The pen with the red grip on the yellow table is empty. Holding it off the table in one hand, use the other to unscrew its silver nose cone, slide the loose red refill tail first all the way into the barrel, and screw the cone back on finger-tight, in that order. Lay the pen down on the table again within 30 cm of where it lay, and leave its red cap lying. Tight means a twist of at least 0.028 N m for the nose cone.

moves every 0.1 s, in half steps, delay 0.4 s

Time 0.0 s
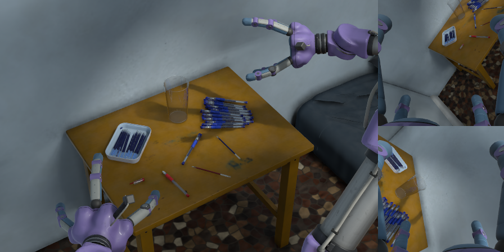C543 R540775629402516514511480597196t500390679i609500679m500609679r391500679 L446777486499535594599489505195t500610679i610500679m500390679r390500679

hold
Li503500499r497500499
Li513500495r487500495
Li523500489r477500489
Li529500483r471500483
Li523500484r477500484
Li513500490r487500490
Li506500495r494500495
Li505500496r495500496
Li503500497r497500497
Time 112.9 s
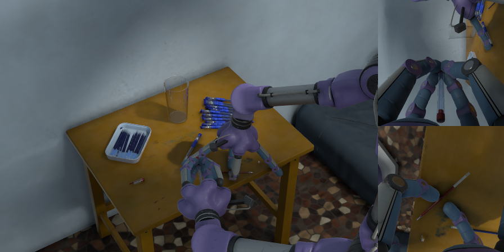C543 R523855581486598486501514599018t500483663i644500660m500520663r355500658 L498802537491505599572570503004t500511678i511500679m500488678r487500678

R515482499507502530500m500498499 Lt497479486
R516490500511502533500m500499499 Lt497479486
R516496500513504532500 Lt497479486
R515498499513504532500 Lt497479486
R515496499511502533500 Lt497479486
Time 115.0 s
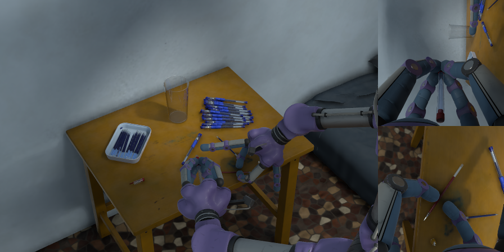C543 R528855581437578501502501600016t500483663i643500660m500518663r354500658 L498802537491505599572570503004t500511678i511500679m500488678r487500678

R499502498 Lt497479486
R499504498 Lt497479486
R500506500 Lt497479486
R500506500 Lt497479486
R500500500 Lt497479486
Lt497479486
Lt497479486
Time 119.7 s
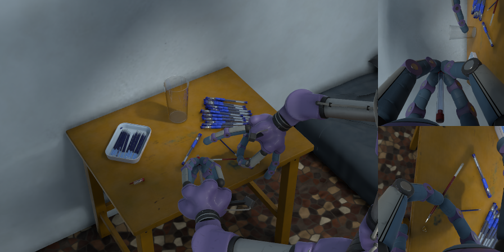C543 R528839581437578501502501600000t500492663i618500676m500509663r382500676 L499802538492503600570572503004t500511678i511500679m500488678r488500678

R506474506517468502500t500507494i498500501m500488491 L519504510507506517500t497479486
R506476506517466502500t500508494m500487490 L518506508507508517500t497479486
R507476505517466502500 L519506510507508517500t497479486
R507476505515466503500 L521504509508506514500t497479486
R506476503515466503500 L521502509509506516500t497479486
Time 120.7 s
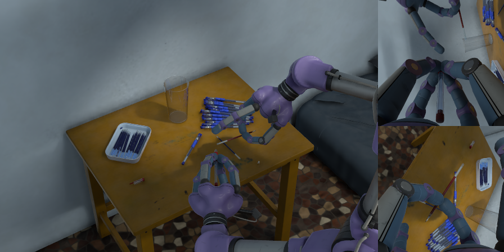C543 R531817582436577490459477588000t500492663i616500677m500509663r384500677 L510804543505490599545589507004t500511678i511500679m500488678r488500678

R506476503517468506500 L519504510509506516500t497479486i470501478
R507476505516468507500 L519504510509504516500t497478485i468501476m500529479r532501477
R507476505516466507500 L518506508509504516500t497479486i470501478m500528481r530501479
R507476505516466509500 L519506510510504515500t497479486
R506476503516468509500 L519504510510504515500t497479486
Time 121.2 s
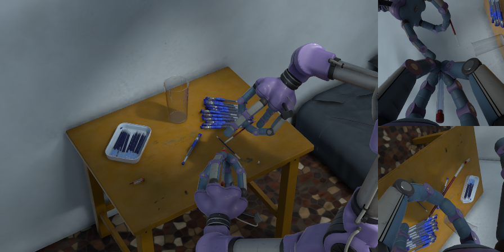C543 R532810583437575483436461566000t500492663i616500677m500509663r384500677 L516805545512483598532594512004t500511678i511500679m500488678r488500678

R506476503516468509500 L519504510509506516500t497478485i468501476m500529479r531501477
R506476503516468509500 L519504510509504516500t497478485m500530479r532501477
R505476504516468509500 L519504510510504515500t497478485
R507474505516468512500 L521504509510504515500t497479486i470500478m500527481r530501479
R506476503516468512500 L516504509510504515500t497479486
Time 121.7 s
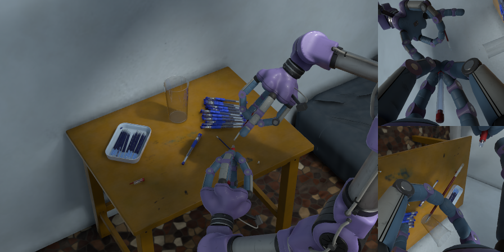C543 R535803584437574475423446534000t500492663i616500677m500509663r384500677 L522806548520476595518596520004t500511678i511500679m500488678r488500678

R504484503511478508500 L513504507508502510500t497479486
R501494502 Lt497479486i470501478
Rt500507494i499500500m500488490r501500500 L502500499t497479486
Rt500505496m500492493 Lt497479486
Rt500503497m500493495 Lt497479486
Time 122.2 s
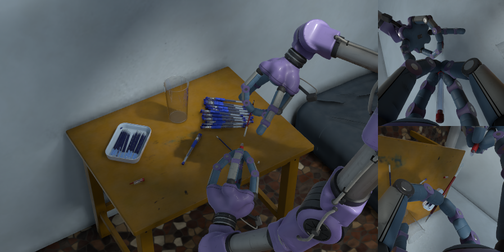C543 R536797585438572468423437505000t500492663i616500677m500509663r384500677 L527807550525471592506596528004t500511678i511500679m500488678r488500678

Ri502500499r498500499 Lt497479486
R499500494i503500499r497500499 Lt497479486
R498502488 Lt497479486
R498502483502500499500 L500500500501500502500t497479487
R498502483 Lt497479487
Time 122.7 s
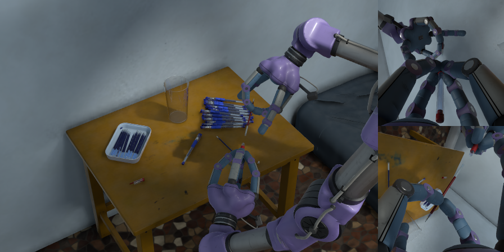C543 R536797585439572468423436504000t500492663i615500677m500509663r385500677 L527807550525471592506596529004t500511678i511500679m500488678r487500678

R496502489 Lt497479486
Lt497479486
Lt497479486
Lt497479486
Lt497479486
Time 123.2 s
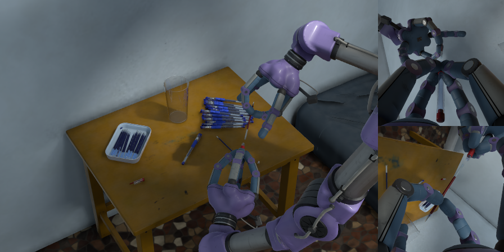C543 R536798581439573468423436504000t500492663i618500676m500509663r382500676 L527807550526470592505595529004t500511679i511500679m500488678r487500678

R499498498 Lt497479486
R500498496 Lt497479486
R499498494 Lt497479486
R497500495 Lt497479486
R498500496 Lt497479486
R498500496 Lt497479486
R500500496 Lt497479486
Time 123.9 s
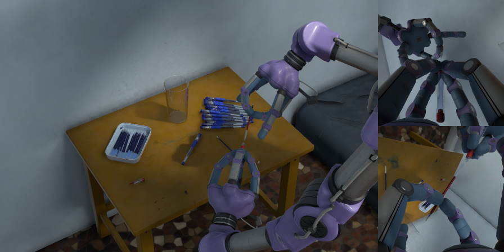C543 R535797581439573468423437504000t500492663i618500676m500509663r382500676 L527807550526470592505595529004t500511678i511500679m500488678r487500678

R499502494 Lt497479486
Lt497479486
Lt497479486
Lt497479486
Lt497479486
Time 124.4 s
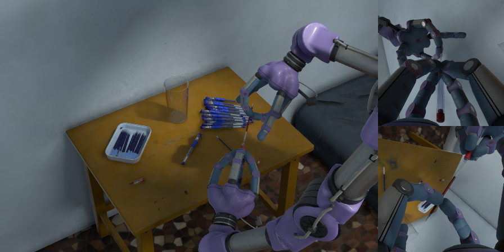C543 R535797579439572468423436504000t500492663i618500676m500509663r382500676 L527807550526470592505595529004t500511678i511500679m500488678r487500678

Lt497479486
R497500499 Lt497479486r529500479
R496502497 Lt497479486
R497502495 Lt497479486
R499502494 Lt497479486
R499502494 Lt497479486
R499502494 Lt497479486
Lt497479486
R498500496 Lt497479486
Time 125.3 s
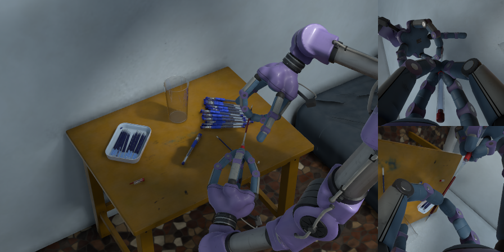C543 R534798579439573468423436504000t500492663i618500676m500509663r382500676 L527807550526470592505595529004t500511678i511500679m500488678r487500678

R498500496 Lt497479486
Lt497479486r529501479
Rt500504497i501500500r499500500 Lt497479485
Lt497479485
Lt497479486
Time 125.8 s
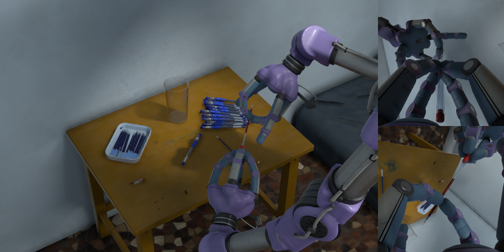C543 R534798577439572468423436504000t500492663i618500676m500509663r382500676 L527807550526470592505595529004t500511678i511500679m500488678r487500678

R501500502 Lt497479486
R502500504 Lt497479486
Lt497479486
Lt497479486
Lt497479486
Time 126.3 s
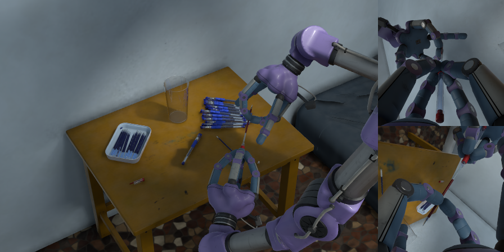C543 R534798577439573468423436504000t500492663i619500676m500509663r381500676 L527807550526470592505595529004t500511678i511500679m500488678r487500678

Lt497479486
Lt497479486
Lt497479486
R499500498 Lt497479486i470500478
Lt497479486
Lt497479486
Lt497479486
Lt497479486
Lt497479486
Lt497479486
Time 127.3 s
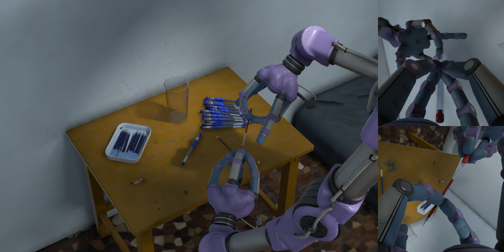C543 R534798577439572468423436504000t500492663i619500676m500509663r381500676 L527807550526470592505595529004t500511678i511500679m500488678r487500678

R502498499 Lt497479486m500528480
Lt497479486
R500500500 Lt497479486
Lt497479486
Lt497479486
Lt497479486i470501478
Lt497479486
R499500498 Lt497479486
R500500496 Lt497479486
R500502496 Lt497479486
R500502496 Lt497479486
R497502495 Lt497479486
R497502495 Lt497479486
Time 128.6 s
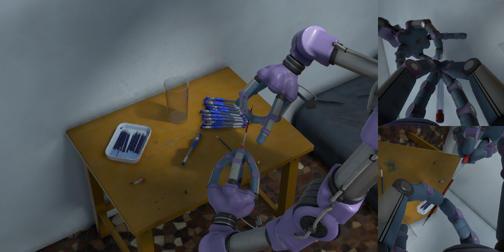C543 R534798577439572468423436504000t500492663i619500676m500509663r381500676 L527807550526470592505595529004t500511678i511500679m500488678r487500678

R499502494 Lt497479486
Lt497479486
Lt497479486
Lt497479486
Lt497479486
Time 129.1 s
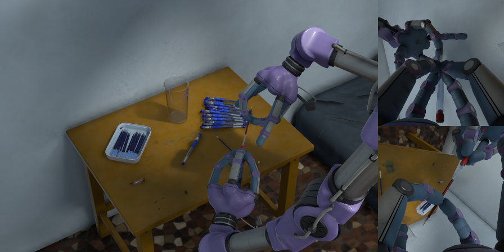C543 R534799576439573468423436504000t500492663i619500676m500509663r381500676 L527807550526470592505595529004t500511678i511500679m500488678r487500678

Lt497479486
R498502496 Lt497479486
R497502490 Lt497479486
R495504482 Lt497479486
R494506476 Lt497479486
R493508474 Lt497479486
R493508474 Lt497479486
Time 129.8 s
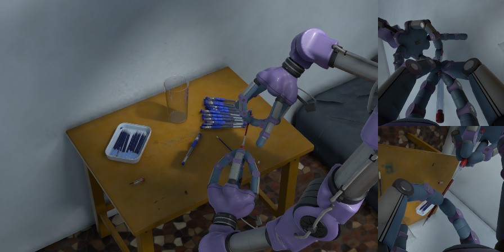C543 R533799574439572468423436504000t500492663i619500676m500509663r381500676 L527807550526470592505595529004t500511678i511500679m500488678r487500678

R493508474 Lt497479486
R493506474 Lt497479486
R493506474 Lt497479486
R493508474 Lt497479486
R496506484 Lt497479486
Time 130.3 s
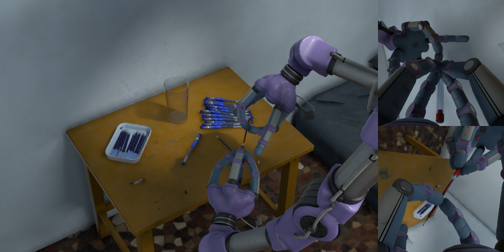C543 R532801568439572468423436504000t500492663i619500676m500509663r381500676 L527807550526470592505595529004t500511678i511500679m500488678r487500678

R499502494 Lt497479486
Lt497479486
Lt497479486
Lt497479486
R499500498 Lt497479486
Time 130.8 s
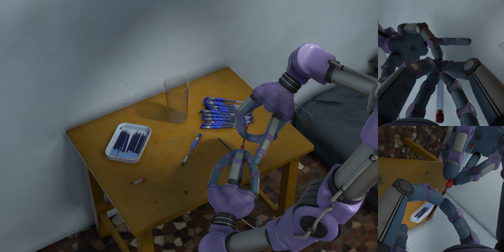C543 R530802563439572468423436504000t500492663i619500676m500509663r381500676 L527807550526470592505595529004t500511678i511500679m500488678r487500678

R497502495 Lt497479486
R499502494 Lt497479486
R500502496 Lt497479486
Lt497479486
R499500498 Lt497479486
Lt497479486
Lt497479486
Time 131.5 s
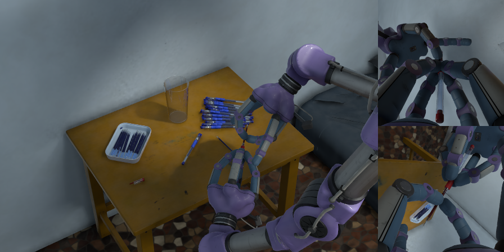C543 R530803562439573468423436503000t500492663i619500676m500509663r381500676 L527807550526470592505595529004t500511678i511500679m500488678r487500678

Rt500503498m500494496 Lt497479486
Rt500501499m500498498 Lt497479486
Rt500499500m500501500 Lt497479486
Rt500494500i506500497m500506500r494500497 Lt497479486
Rt500493500i516500490m500507500r484500490 Lt497479486
Ri520500487r483500490 Lt497479486
Ri518500487r484500489 Lt497479486
Ri512500491r488500491 Lt497479486
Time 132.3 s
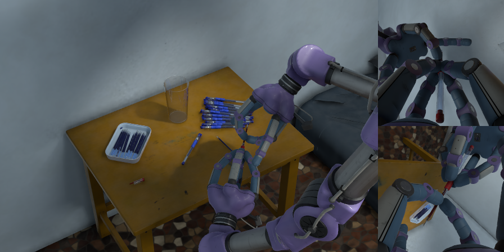C543 R530803562439573468423436504000t500491663i619500676m500509663r381500676 L527807550526470592505595529004t500511678i511500679m500488678r487500678

Ri507500494r492500493 Lt497479486
Rr494500495 Lt497479486m501528480
Ri502500498 Lt497479486
Lt497479486
Ri501500499 Lt497479486
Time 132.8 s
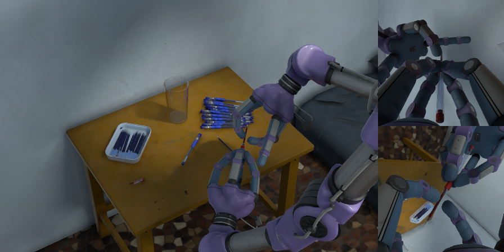C543 R530803562439572468423436504011t500485663i641500661m500516663r360500663 L527807550526470592505595529004t500511678i511500679m500488678r487500678

Lt497479486
R502496512 Lt497479486m500528480
R507492526 Lt497479486
R510490535 Lt497479486
R510490535 Lt497479486
R507494526 Lt497479486
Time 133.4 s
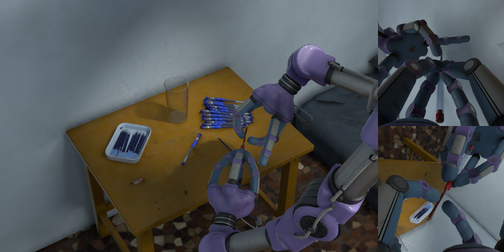C543 R530802562439572468423436504012t500485663i645500658m500516663r354500658 L527807550526470592505595529004t500511678i511500679m500488678r487500678

Lt497479486
Lt497479486
Lt497479486
Rt500504500m500496500 Lt497479486
Rt500505500m500495500 Lt497479486
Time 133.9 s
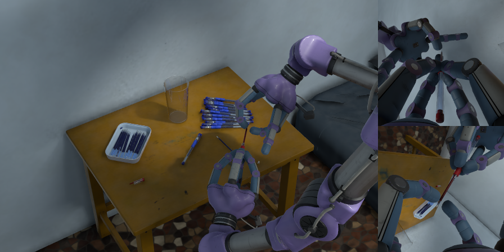C543 R532800569439573468423437504012t500485663i646500658m500516663r354500658 L527807550526470592505595529004t500511678i511500679m500488678r487500678

Rt500505500m500495500 Lt497480486
Rt500505500m500494500 Lt497480486
Rt500505500m500494500 Lt497479486
Rt500502499i499500501m500497498 Lt497479486
Rt500503497i495500504m500495496r504500503 Lt497479486
Rt500504497i493500506m500493495r506500505 Lt497479486
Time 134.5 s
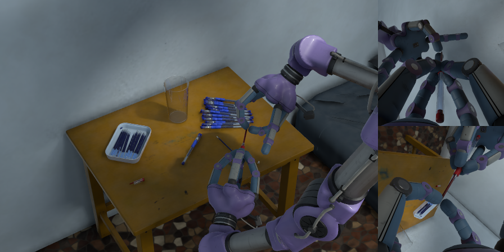C543 R532800569439573468423436504002t500490663i646500658m500511663r354500658 L527807550526470592505595529004t500511678i511500679m500488678r487500678

Rt500504497i492500506r508500506 Lt497479486
Ri492500506r508500506 Lt497479486
R498502492i492500506r508500506 Lt497479486
R495504482i492500505r508500505 Lt497479486
R493506479i492500505r508500505 Lt497479486
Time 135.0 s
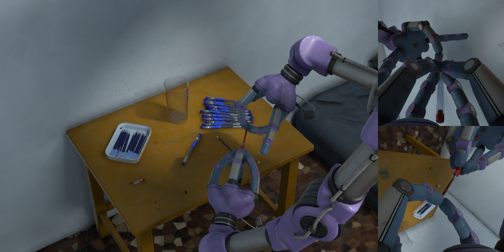C543 R532800569439572468423436504000t500492663i641500662m500509664r359500662 L527807550526470592505595529004t500511678i511500679m500488678r487500678

R495506478i492500505r508500505 Lt497479486
R495506478i494500504r508500505 Lt497479486
R495506478i494500504r507500504 Lt497479486
R496506484 Lt497479486
R497504490 Lt497479486
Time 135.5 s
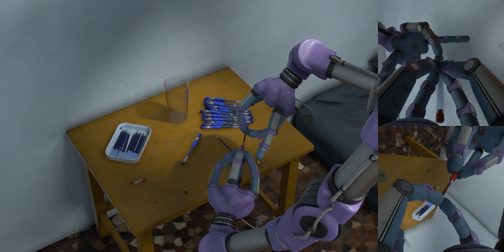C543 R531801566439572468423436504000t500492663i629500670m500508664r371500670 L527807550526470592505595529004t500511678i511500679m500488678r487500678

Lt497479486
Ri499500500 Lt497479486
Lt497479486
Lt497479486
R500500500m500494496 Lt497479486
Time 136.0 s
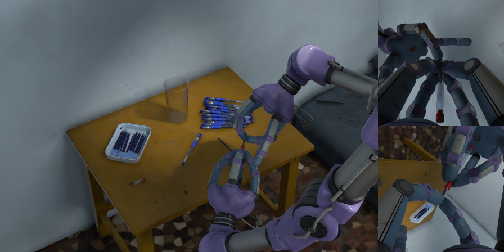C543 R530803562439573468423436504000t500492663i622500674m500508664r379500674 L527807550526470592505595529004t500511678i511500679m500488678r487500678

Rt500502499m500498498 Lt497479486
Rt500499500m500501500 Lt497479486i469500477
Rt500492500i512500493m500508500r488500493 Lt497479486
Ri518500489m500507499r484500490 Lt497479486
Ri519500487r484500489 Lt497480486
Ri513500491r486500490 Lt497480486
Ri509500493r490500492 Lt497479486
Lt497479486
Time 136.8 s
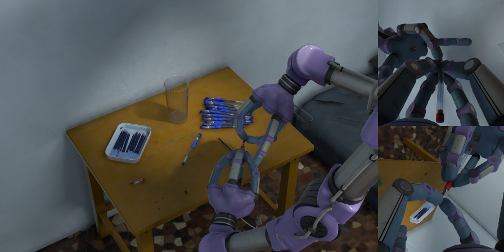C543 R530803562439573468423436504001t500490663i623500673m500510664r377500673 L527807550526470592505595529004t500511678i511500679m500488678r487500678

Lt497480486
Ri502500498r495500496 Lt497480486
Rr495500496 Lt497480486
Lt497480486
Ri503500497 Lt497480487
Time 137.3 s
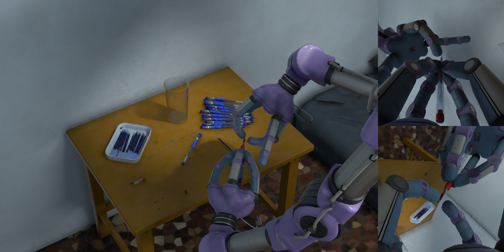C543 R530803562439573468423436504012t500484663i644500659m500516663r358500661 L527807550526470592505595529004t500511678i511500679m500488678r487500678

R503498510 Lt497480487
R507494521 Lt497480487
R506494519 Lt497479487
R503498510 Lt497479487
Lt497479486
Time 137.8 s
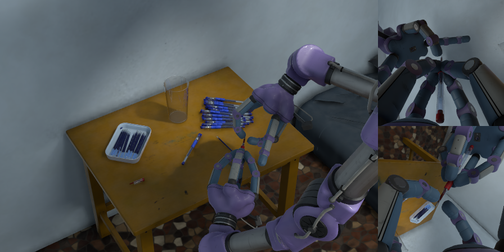C543 R530803562439573468423436504012t500484663i644500660m500516663r355500658 L527807550526470592505595529004t500511678i511500679m500488678r487500678

R500500500 Lt497479486
Rt500504500i503500498m500496500 Lt497479486
Rt500506500m500495500 Lt497479486
Rm500495500 Lt497479486
Rt500506499m500494499 Lt497479486
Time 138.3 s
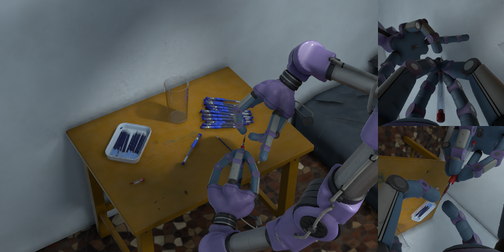C543 R531802565439572468423436504012t500484663i643500660m500516663r355500659 L527807550526470592505595529004t500511678i511500679m500488678r487501678

Rt500505500m500495500 Lt497479486
Rt500502499i500500501m500498499r499500499 Lt497479486
Rt500502498i494500505m500496497r502500502 Lt497479486
Rt500503498i493500506r504500503 Lt497479486
Rt500503498r504500504 Lt497479486
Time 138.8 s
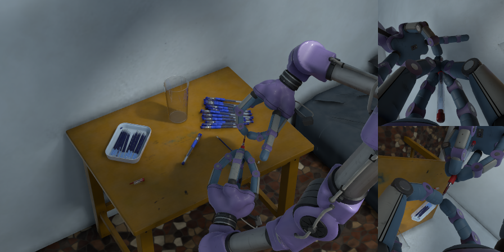C543 R531802565439572468423436504000t500491663i646500658m500509663r355500659 L527807550526470592505595529004t500511678i511500679m500488678r487500678

Rm500496498r503500503 Lt497479486
R499502494i502500498 Lt497479486
R496504484r501500501 Lt497479486
R495504482t500502498 Lt497479486
R496504489i504500497m500497497 Lt497479486
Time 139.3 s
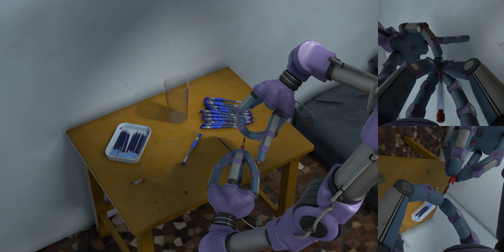C543 R531802565439573468423436504000t500493663i636500666m500509663r361500664 L527807550526470592505595529004t500511678i511500679m500488678r487500678

R497502495t500503497i504500497m500495496 Lt497479486
Rt500504497i502500498m500494496r503500502 Lt497479486
R500500500i499500500r504500503 Lt497479486
Rr504500503 Lt497479486i469501478
Ri502500499r504500503 Lt497479486
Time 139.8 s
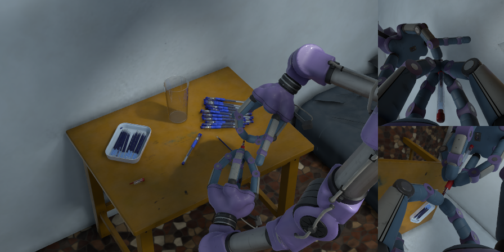C543 R530803562439573468423436504000t500493663i634500668m500508663r362500665 L527807550526470592505595529004t500511678i511500679m500488678r487500678

Rr503500502 Lt497479486
Rt500503498i509500494m500495497r499500499 Lt497479486
Rt500501499i509500493m500498499r492500494 Lt497479486
Rt500496500i510500492m500504500r489500492 Lt497479486r529500480
Rt500492500i509500493m500508500r490500492 Lt497479486
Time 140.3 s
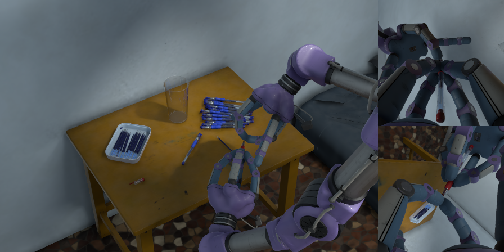C543 R530803562439573468423436504000t500493663i629500671m500508663r368500669 L527807550526470592505595529004t500511678i511501679m500488678r487501678

Ri508500494r494500495 Lt497479486
Rr495500496 Lt497479486
Ri503500498r497500497 Lt497479486
Lt497479486
Rr497500497 Lt497479486
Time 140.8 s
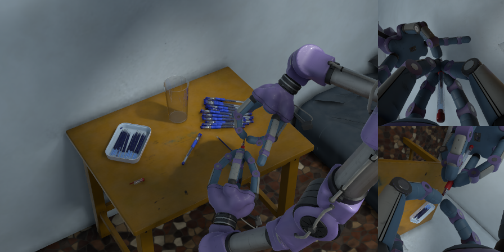C543 R530803562439573468423436504006t500487663i642500661m500513663r358500661 L527807550526470592505595529004t500511678i511501679m500488678r487500678

R498502501 Lt497479486
R497502504 Lt497479486
R498504508 Lt497479486
R498504508r496500496 Lt497479486m500527481
Lt497479486
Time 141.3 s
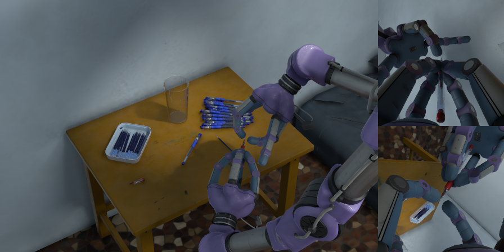C543 R530803562439572468423436504012t500485663i645500658m500516663r357500660 L527807550526470592505595529004t500511678i511501679m500488678r487500678

Lt497479486
Rr496500496 Lt497479486
Lt497479486
Rt500504500m500496500r497500497 Lt497479486
Rt500505500m500495500 Lt497479486
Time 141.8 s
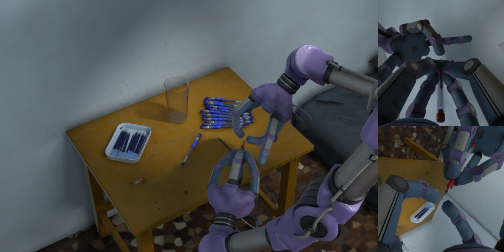C543 R529803563439572468423436504012t500485663i645500658m500516663r357500660 L527807550526470592505595529004t500511678i511501679m500488678r487500678

Rt500505500m500495500 Lt497479486
Rt500505500m500494500 Lt497479486
Rt500505500m500494500 Lt497479486
R499502498t500501500m500498499r497500497 Lt497479486
R498502496t500503498i497500503m500495496r499500499 Lt497479486
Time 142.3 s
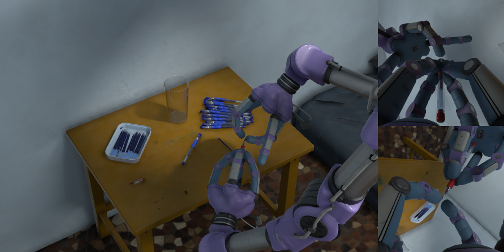C543 R529803563439572468423436504005t500489663i645500658m500513663r357500661 L527807550526470592505595529004t500511678i511501679m500488678r487500678

R500502496t500504497i492500506m500494495r503500502 Lt497479486
R500500496r505500504 Lt497479486
R499500494i492500506r505500504 Lt497479486r529501480
Rt500502499i492500506m500496498r502500501 Lt497476483i466500473m500531477r533501475
R498502496t500502498i492500505m500495497r501500500 Lt497473481i462500470m500535474r536501472
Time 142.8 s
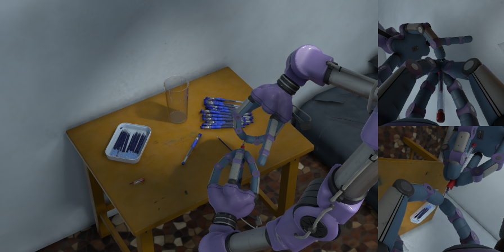C543 R529804563439573468423436504000t500493663i644500659m500507662r359500662 L527807550526470592505595529004t500511678i511501679m500488678r487500678

Ri492500505 Lt497471478i459500465m500538469r539501467
Rt500503498i492500505m501496497r498500498 Lt497471478
Ri494500504 Lt497471478r539501468
Rt500502499m501497498 Lt497472478
Rt500501499i501500499m500498499r497500498 Lt497472478
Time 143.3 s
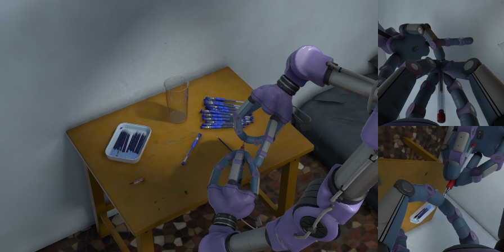C543 R529804562439573469423436503000t500494662i631500669m500507662r371500671 L527807550526470592505595529003t500511678i510500678m500488678r488500678

Rt500499500i504500497m500501500r499500499 Lt497472479
Rt500497500m500503500 Lt497472479
Rt500495500m500505500 Lt497472479
Rt500490500i508500495m501510500r488500492 Lt497473480i461501467m501537471r538500470
Rt500492500i513500492r489500493 Lt497478485i467501475m501530478r531501477
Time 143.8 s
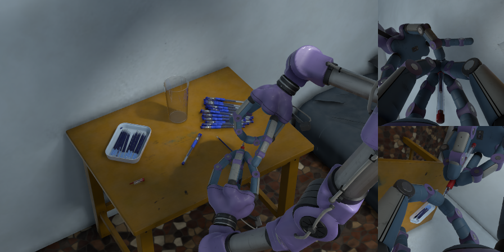C543 R529804562439573468423436503000t500493662i626500672m499507662r374500673 L527807550526470592505595529003t500511678i510500678m500488678r488500678

Ri514500491m500505501r483500488 Lt497480487i470501478m500527481r529501480
Rt500499500i510500493m500502501r491500493 Lt497480487
Ri505500496 Lt497479487
Ri502500498r493500494 Lt497479486
Ri502500498r492500493 Lt497479486
